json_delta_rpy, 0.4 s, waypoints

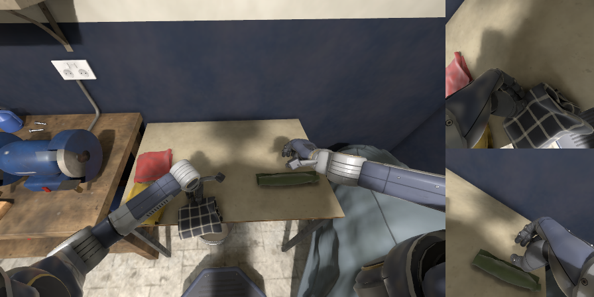R 477 -257 990, 22 13 -97, 97 0 22, 24, tips 15 27 125, 21 66 126, 4 67 125, -13 66 121, -27 69 109. L 411 72 832, -38 -1 -92, -92 0 38, 0, tips 15 -40 124, 21 -57 124, 4 -53 127, -13 -49 121, -27 -51 109. Base. Head -3 50. Camera 110 -5 1504, 64 -3 -77, -5 -100 0

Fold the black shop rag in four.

{"right": {"position": {"x": 0.0, "y": 0.1, "z": 0.0}, "thumb": {"thumb_x": -0.1, "thumb_y": -0.3, "thumb_z": -0.5}, "index": {"index_x": 0.1, "index_y": 0.5, "index_z": 0.1}, "middle": {"middle_x": 0.1, "middle_y": 0.7, "middle_z": 0.1}, "little": {"little_x": 0.1, "little_y": 0.0, "little_z": 0.0}}, "left": {"position": {"x": 3.8, "y": 0.3, "z": -0.4}, "rotation": {"roll": 0.1, "pitch": 0.5, "yaw": -0.2}, "thumb": {"thumb_x": 1.8, "thumb_y": -20.0, "thumb_z": -8.9}, "index": {"index_x": -0.5, "index_y": 7.4, "index_z": -2.8}, "middle": {"middle_x": -0.2, "middle_y": 9.4, "middle_z": -4.7}, "ring": {"ring_x": 0.0, "ring_y": 0.1, "ring_z": 0.0}}, "base": {"forward": -0.1, "left": 0.2, "turn_left": 0.0}}
